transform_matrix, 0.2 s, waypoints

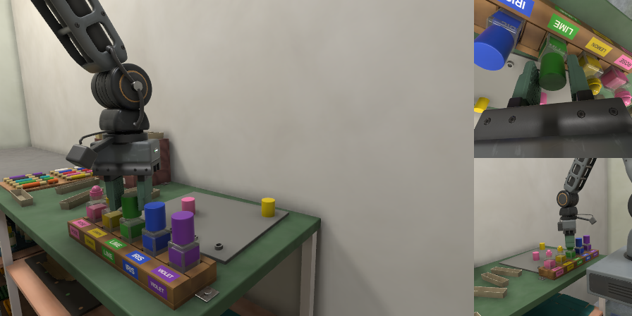R 376 2 98, 0 0 -100, -61 79 0, 37. Base. Camera 143 -418 250, 77 61 -18, 62 -78 -1
matrix: -0.791 -0.612 0.000 0.376 -0.612 0.791 0.000 0.002 0.001 0.000 -1.000 0.098; gripper: 0.037
base: 0.000 0.000 0.000

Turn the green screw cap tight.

matrix: -0.438 -0.899 0.000 0.376 -0.899 0.438 -0.001 0.002 0.001 0.000 -1.000 0.098
